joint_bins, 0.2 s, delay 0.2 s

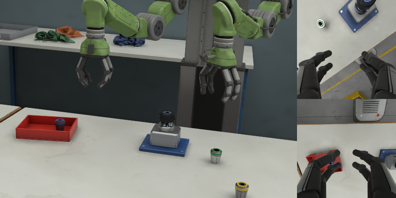R joints 25 -15 61 68 117 151 3, 443 -363 159, 0 0 -100, 0 100 0, 31, tips 18 -23 147, 18 24 147, -18 23 147, -18 -23 147. L joints -22 -24 82 49 129 137 -161, 449 45 167, 0 0 -100, -67 -74 0, 75, tips 18 45 146, 18 -45 147, -18 -46 147, -18 45 146. Torso joints 848. Base. Camera 1787 73 544, -94 -18 -30, -20 98 5

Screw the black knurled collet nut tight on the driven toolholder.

128 128 128 128 128 128 128 62 128 128 128 128 128 128 128 128 128 128 128 128 127 128 127 128 128 128 129 152 128 128 128 128 128 128 128 128 128 128 128 128 128 128 128 128
